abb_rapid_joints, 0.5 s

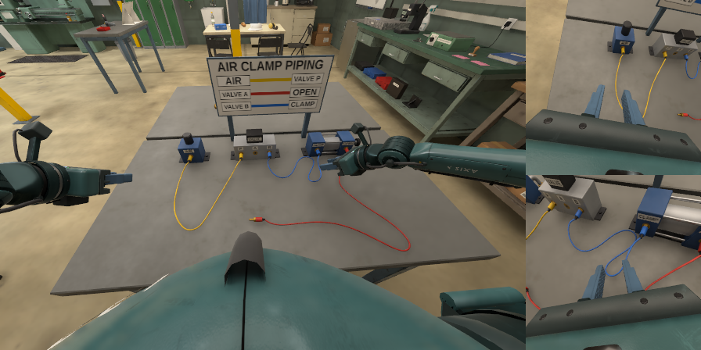R joints 89 69 -112 109 -109 26 16, 518 -257 953, 57 40 -72, 57 -82 -1, 32. L joints 59 98 -65 140 -123 47 47, 409 321 1058, 69 -14 -71, -19 -98 1, 32. Torso joints 448. Base. Head -4 48. Camera 108 -6 1375, 67 -5 -74, -7 -100 0
T_ROB_R: MoveAbsJ [89.2,68.7,-111.9,109.2,-109.2,25.5,15.5], vmax, fine, tool0;
T_ROB_R: g_MoveTo 31.7;
T_ROB_L: MoveAbsJ [58.8,97.7,-65.2,139.9,-122.8,47.2,46.6], vmax, fine, tool0;
T_ROB_L: g_MoveTo 31.7;
Set_torso [448.5];
Set_base [0.0,0.0,0.0];
Set_head [-4.0,48.1];

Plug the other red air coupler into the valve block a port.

T_ROB_R: MoveAbsJ [87.3,60.7,-114.9,117.5,-92.3,23.0,-16.1], vmax, fine, tool0;
Set_base [0.3,0.0,0.0];
Set_head [-3.9,47.9];
